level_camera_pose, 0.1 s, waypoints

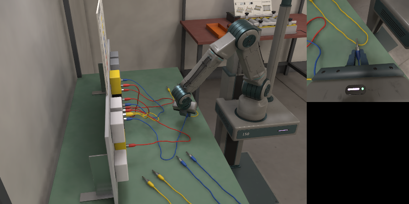R 158 784 1163, 21 83 52, 92 0 -38, 13. Base. Camera 821, -1 52 85, 100 2 0
R539696541521583552592500462013 B500500500

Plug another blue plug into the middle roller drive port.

R532677545506583556599501488000
